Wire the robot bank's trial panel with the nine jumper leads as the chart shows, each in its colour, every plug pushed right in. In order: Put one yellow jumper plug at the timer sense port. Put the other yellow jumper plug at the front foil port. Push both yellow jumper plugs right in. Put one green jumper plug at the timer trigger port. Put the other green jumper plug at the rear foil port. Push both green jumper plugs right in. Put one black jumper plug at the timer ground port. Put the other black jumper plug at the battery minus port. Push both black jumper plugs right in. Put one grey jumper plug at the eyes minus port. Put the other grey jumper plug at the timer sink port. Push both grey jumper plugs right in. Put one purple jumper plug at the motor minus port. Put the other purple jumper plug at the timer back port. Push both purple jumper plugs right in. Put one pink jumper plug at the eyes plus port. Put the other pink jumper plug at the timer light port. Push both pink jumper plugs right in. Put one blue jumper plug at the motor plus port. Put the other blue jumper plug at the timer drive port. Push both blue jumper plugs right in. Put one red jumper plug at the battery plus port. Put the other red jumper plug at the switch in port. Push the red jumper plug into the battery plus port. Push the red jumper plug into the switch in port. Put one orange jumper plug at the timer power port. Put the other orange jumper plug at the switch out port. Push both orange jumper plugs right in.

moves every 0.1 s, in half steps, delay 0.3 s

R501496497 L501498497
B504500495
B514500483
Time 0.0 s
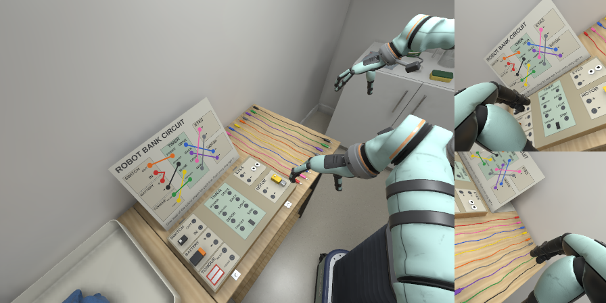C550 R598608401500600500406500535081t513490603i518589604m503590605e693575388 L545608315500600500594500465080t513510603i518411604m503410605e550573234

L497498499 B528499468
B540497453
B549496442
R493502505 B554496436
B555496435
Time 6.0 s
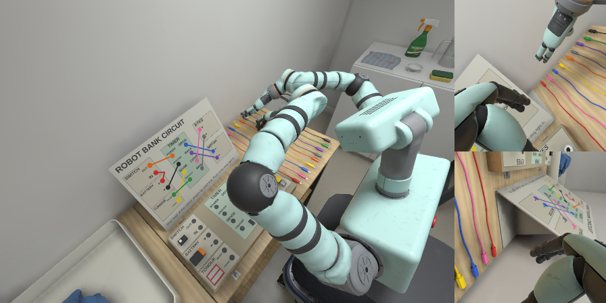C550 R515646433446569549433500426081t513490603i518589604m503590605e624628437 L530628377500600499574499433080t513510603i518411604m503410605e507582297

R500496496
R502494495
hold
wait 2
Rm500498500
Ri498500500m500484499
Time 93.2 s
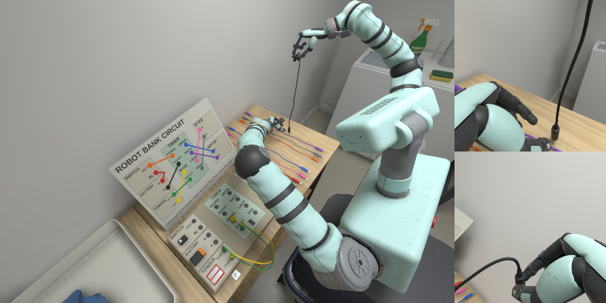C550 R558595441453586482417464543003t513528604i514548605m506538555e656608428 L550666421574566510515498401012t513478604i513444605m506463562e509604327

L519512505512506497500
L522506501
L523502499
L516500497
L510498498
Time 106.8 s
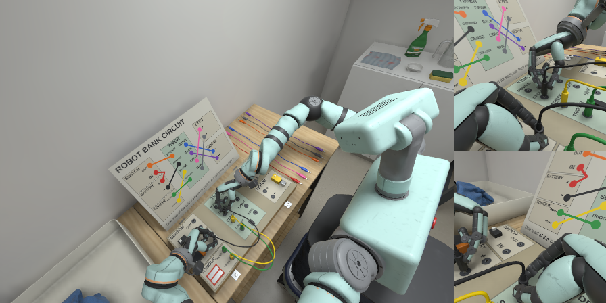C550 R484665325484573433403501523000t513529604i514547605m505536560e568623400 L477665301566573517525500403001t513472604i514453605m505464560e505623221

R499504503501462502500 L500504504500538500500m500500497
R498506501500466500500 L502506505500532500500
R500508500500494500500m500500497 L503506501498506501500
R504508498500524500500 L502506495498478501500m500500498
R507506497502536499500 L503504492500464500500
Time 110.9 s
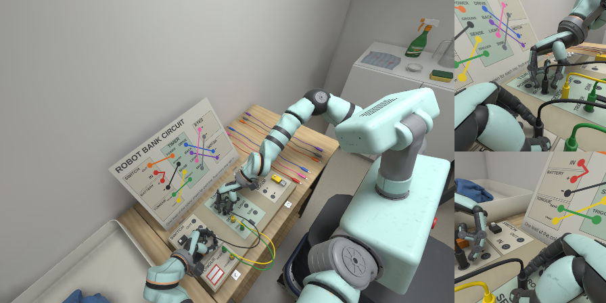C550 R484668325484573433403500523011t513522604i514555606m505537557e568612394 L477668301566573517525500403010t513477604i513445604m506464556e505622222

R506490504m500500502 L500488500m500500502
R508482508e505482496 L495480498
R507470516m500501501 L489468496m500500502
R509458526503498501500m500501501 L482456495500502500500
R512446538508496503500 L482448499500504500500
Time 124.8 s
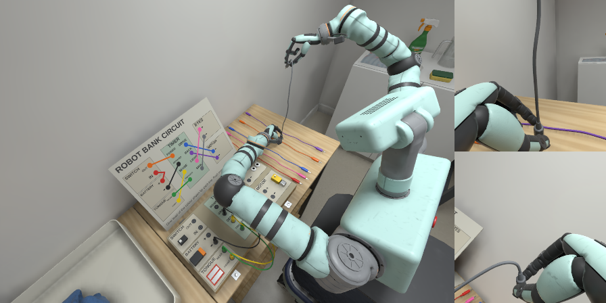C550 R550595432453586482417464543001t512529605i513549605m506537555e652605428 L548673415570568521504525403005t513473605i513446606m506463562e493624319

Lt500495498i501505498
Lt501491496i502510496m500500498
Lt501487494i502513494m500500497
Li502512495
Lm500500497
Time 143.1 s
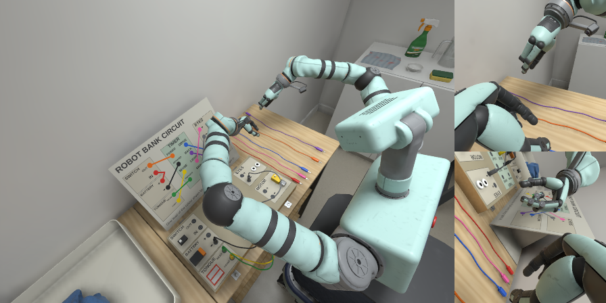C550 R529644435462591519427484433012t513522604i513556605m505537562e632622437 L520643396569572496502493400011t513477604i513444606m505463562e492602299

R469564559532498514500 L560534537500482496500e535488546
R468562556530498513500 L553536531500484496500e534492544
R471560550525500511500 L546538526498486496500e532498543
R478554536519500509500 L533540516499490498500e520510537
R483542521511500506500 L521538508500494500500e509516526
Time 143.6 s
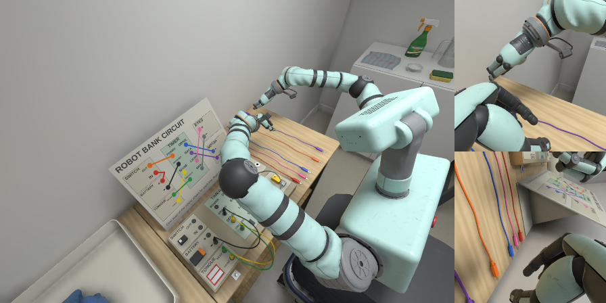C550 R522661455449575542433496426012t513522604i513556605m505537562e629634438 L538653409573569505515491402011t513477604i513444606m505463562e503597314

R487530510506500504500 L512532501500496500500e503520521
R493518503 L504520498e499516512
L500510496e498510505
R500498496 Le500506504
hold
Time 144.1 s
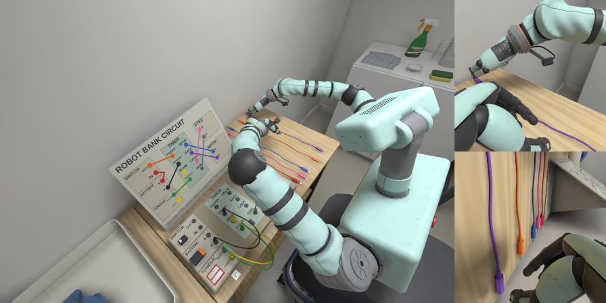C550 R517672462445568549433500425012t513522604i513556605m505537562e626642438 L543663412573568508521490403011t513477604i513444606m505463562e506599320

hold
hold
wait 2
R499496494
hold
hold
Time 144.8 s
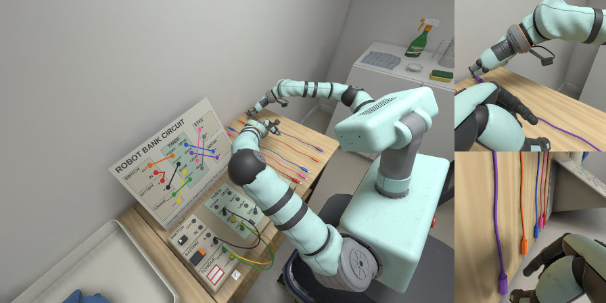C550 R517673461445568549433500426012t513522604i513556605m505537562e626642438 L543663412573568509521490403011t513477604i513444606m505463562e506599320

R498496496
R496500500500502500500
R493506503500506500500
R491514504500506500500
R489518505500506500500
R493518503502506499500
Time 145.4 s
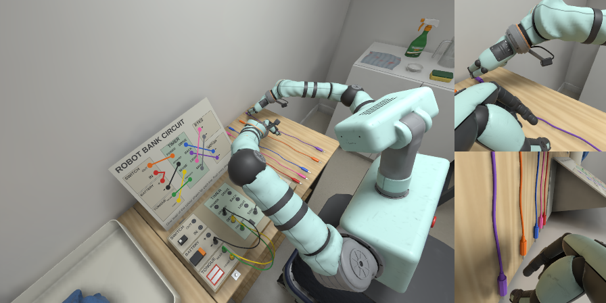C550 R517673461446568549433500426012t513522604i513556605m505537562e625642438 L543663412573568509521490403011t513477604i513444606m505463562e506599320

R497514497e486504497
R500510496e490504498
R503504497
R501502497
hold
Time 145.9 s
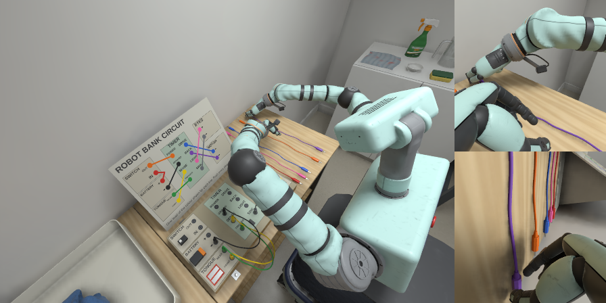C550 R514678463448568552429500429012t513522604i513556605m505537562e623644438 L543663412573568508521490403011t513477604i513444606m505463562e506599320

hold
Rt500502500i500498500
Rt500504500i500496500
hold
R501496497500500500500t500503500i500495500
Rt500503500i500495500
Rt500503500i501494500
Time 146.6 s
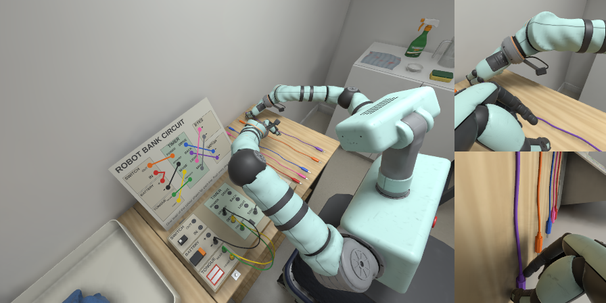C550 R514679463448568552429500429008t512525604i513554605m505537562e623644438 L543663412573568509521490403011t513477604i513444606m505463562e506599320

Rt500503501i501493500
Rt500503500i501493499
Rt501502499i501495498
Rt501507498i502492497m500499499
Rt501511496i502488495m500500497
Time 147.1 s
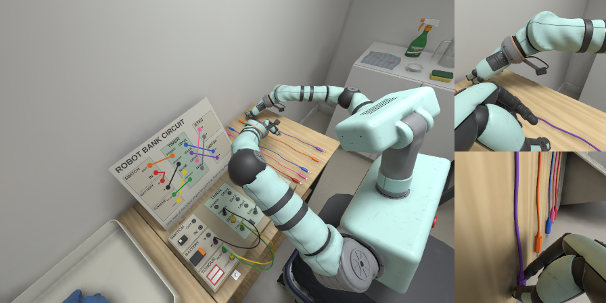C550 R515679463448568552429500429003t512528605i513549606m505537562e623644438 L543663412573568509521490403011t513477604i513444606m505463562e506599320

Rt501512496i502488495
Rt501512496i502487495m500500497
Rt501511496i502488496m500500497
Rt501512496i502487496
Rm500500497
hold
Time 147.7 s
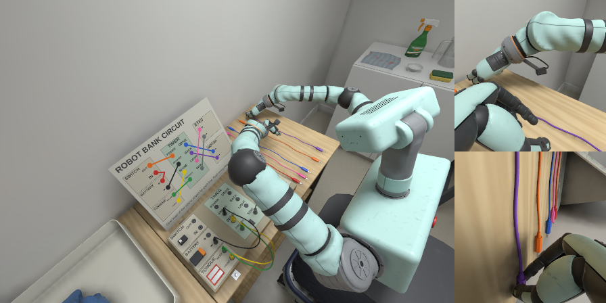C550 R515679463448568552429500429001t513529604i513548605m506537559e623644438 L543663412573568509521490403011t513477604i513444606m505463562e506599320

Rt502512496m500500498
R500492496
R502482495498502501500m500501498
R507460495494504501500t501509498i501491497
R512440493487508501500t501505499i501494498
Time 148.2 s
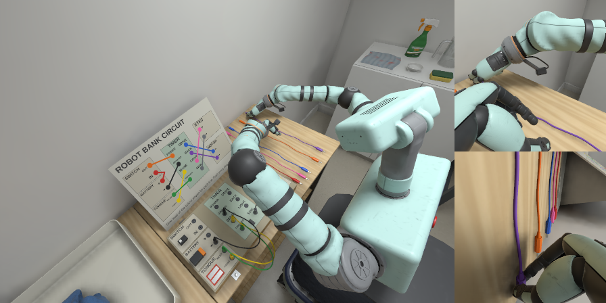C550 R515679463448568552429500429001t513529604i513548606m506537555e623644438 L543663412573568509521490403011t513477604i513444606m505463562e506599320

R516422493479514503500m500499501
R518412492473518503500t501506498
R521406493469520503500t501507498e508450499
R522406495469522503500i501495498m500500501e507450497
R522408495469522503500t501508498i501493498
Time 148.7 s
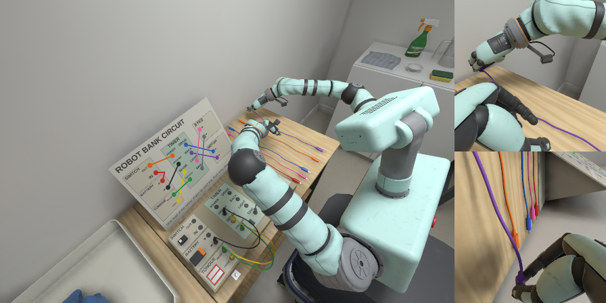C550 R518665462451573547424490436002t513528605i513548606m506537554e626636438 L543663412573568509521490403011t513477604i513444606m505463562e506599320

R521410493469520505500t501507498i501494498
R520412491471520504500
R521414493470522502500t500506498
R521416493469522503500
R520418491469520505500
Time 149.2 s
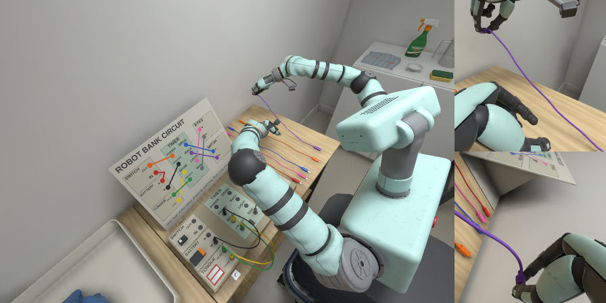C550 R523643461457583534414473456002t513528604i513548606m506537555e630625437 L543663412573568508521490403011t513477604i513444606m505463562e506599320

R522420490471520504500
R524422490471520504500e506466489
R528426484469520505500
R534432478469522503500
R536440473470520502500t501507498
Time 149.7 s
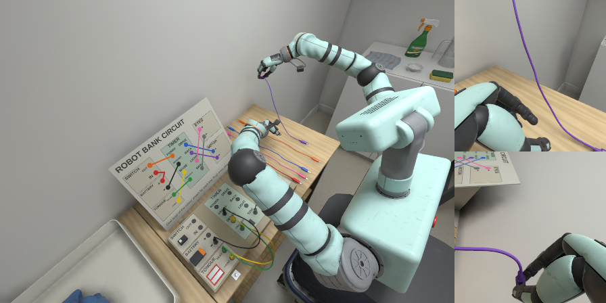C550 R529621459459590517409462484002t513528604i513548606m506537555e633616435 L543663412573568509521490403011t513477604i513444606m505463562e506599320

R537444471471520504500t501508498i501493498
R541450469473520503500t502510497i502491497m500500499
R544456466473518503500t502511497i502490497
R544466461477514501500t502511496i502488496m500500498
R545474458479512503500t502512496i502487495
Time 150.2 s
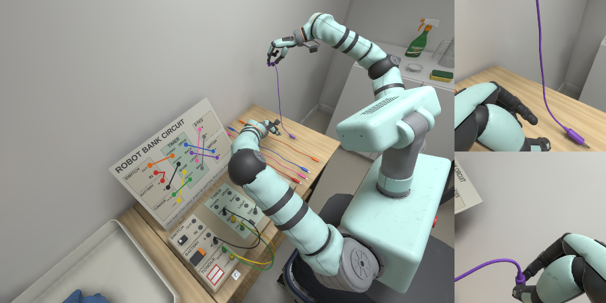C550 R538604453457591499410458514002t513528604i513548606m506537555e639608432 L543663412573568508521490403011t513477604i513444606m505463562e506599320

R545480458481512502500
R543484459483512501500
R534486468487508501500
R521490478491504500500
R508494488t502510497i500490496m500501500
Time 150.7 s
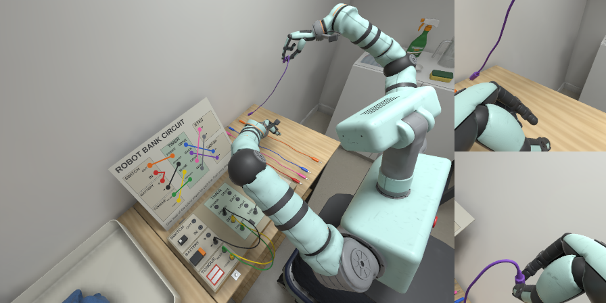C550 R550596443454588486415461536001t513529604i515548606m506537553e651606429 L543663412573568508521490403011t513477604i513444606m505463562e506599320

R502496495t501507498i499494498
Rt501506498i499495498m500500501
R500496496500500500500
R500496496m500499502
hold
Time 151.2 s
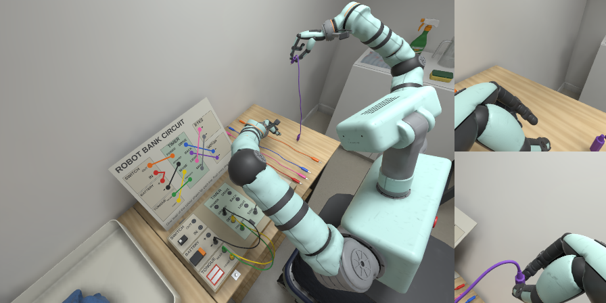C550 R555595438453586482417464542002t513529604i513548606m506538553e656606427 L543663412573568509521490403011t513477604i513444606m505463562e506599320

hold
hold
hold
hold
hold
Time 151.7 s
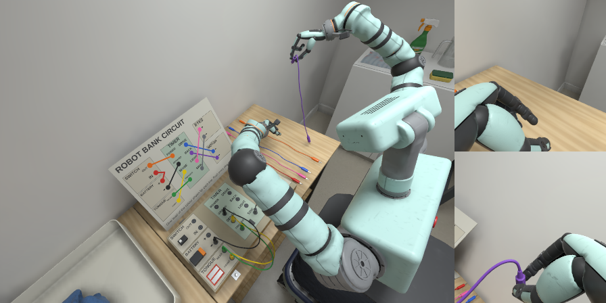C550 R555594438453586482417464543002t513529604i513549606m506537555e656606427 L543663412573568509521490403011t513477604i513444606m505463562e506599320

hold
hold
hold
hold
hold
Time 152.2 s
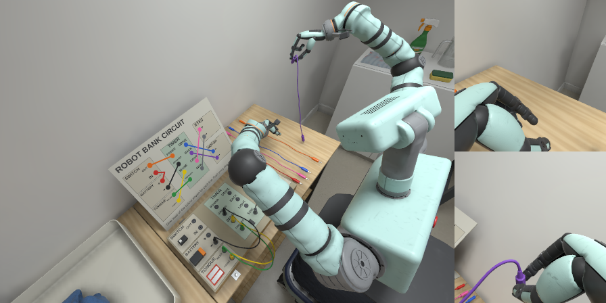C550 R555594438453586482417464542002t513529604i513549606m506537555e656606427 L543663412573568509521490403011t513477604i513444606m505463562e506599320

hold
hold
hold
hold
hold
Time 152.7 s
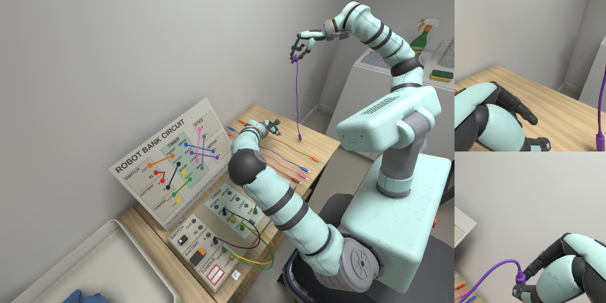C550 R555595438453586482417464542002t513529604i513549606m506537555e656606427 L543663412573568509521490403011t513477604i513444606m505463562e506599320

hold
hold
hold
hold
L508502499498502496500
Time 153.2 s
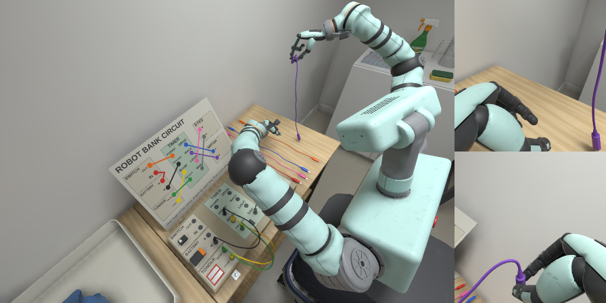C550 R555595438453586482417464542002t513529604i513549606m506537555e656606427 L543663412573568509521490403011t513477604i513444606m505463562e506599320

L520510500498506490500
L534520503495510483500e504534529
L545530504490512478500
L554534505491514475500
L556532504491514475500
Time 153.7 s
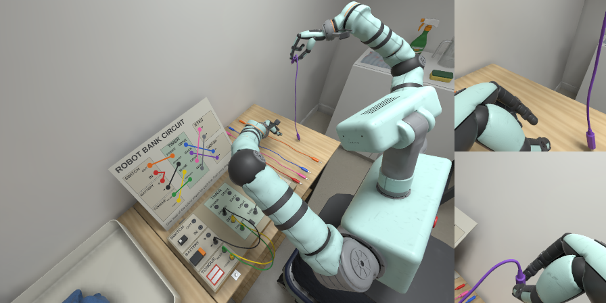C550 R555594438453586482417464542002t513529604i513549606m506537555e656606427 L545664413575566506518488402011t513477604i513444606m505463562e505601321

L549524503494512481500
L542516501496508486500
L534506498
L527500497
L518496496
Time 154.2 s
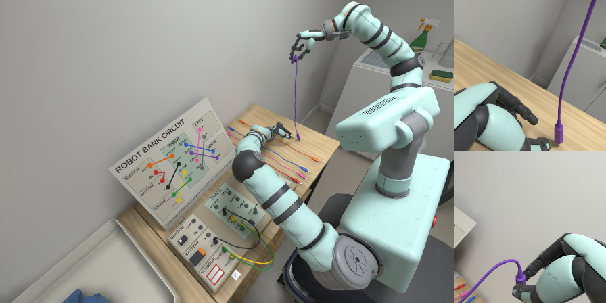C550 R555594438453586482417464543002t513529604i513549606m506537555e656607428 L560673414587548490501478403011t513477604i513444606m505463562e508615332

L512496497
hold
hold
hold
Lt500495500i500507499
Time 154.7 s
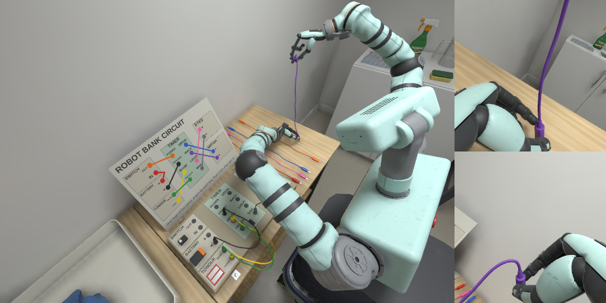C550 R555594438453586482417464542002t513529604i513549606m506537555e656607428 L566674414588546489500477403011t513477604i513444606m505463562e509615333

hold
Li500506500
Lt500496500i500504500
Lt500496500i501505500
Lt500498499i500503499
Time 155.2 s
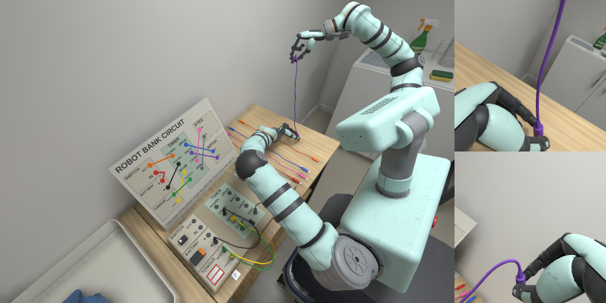C550 R555594438453586482417464542002t513529604i513549606m506537555e656607428 L566674414588546489500477403004t513473604i513450605m505463562e509615333

Lt500494498i501508497m500500499
Lt501489496i502511495m500500497
Lt501488496i502511496
Rt500505498 Lt502487496i502511496m500500497
Lm500500497
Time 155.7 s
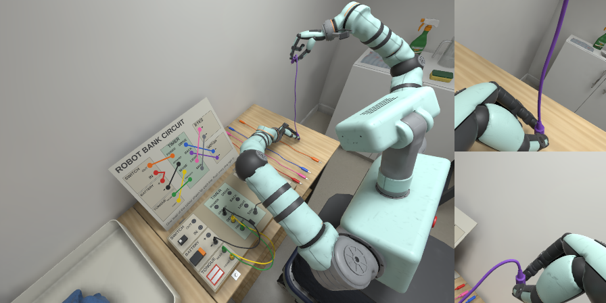C550 R555595438453586482417464542002t513529604i513549606m506537555e656607428 L566674414588546489500477403003t513473604i513452605m505463562e509615333

hold
Lt501488496m500500497
R498498495 L500492496
R495498489497500499500e496496500 L499482494
R489500479495498498500e491492500 L495468489501500502500m500500498
